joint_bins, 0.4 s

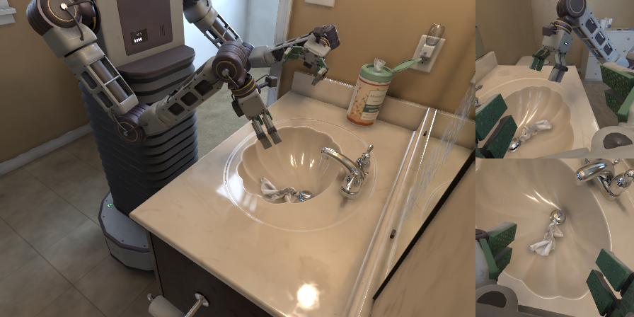R joints 27 -8 -11 106 12 -107 158, 620 -54 998, 37 33 -87, 66 -75 0, 100. L joints 28 30 -4 93 -71 91 -45, 583 191 1095, 0 -98 -21, -96 -6 28, 112. Torso joints 364. Camera 923 -693 1454, -41 66 -62, 83 56 5

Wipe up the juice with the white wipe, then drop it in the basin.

done
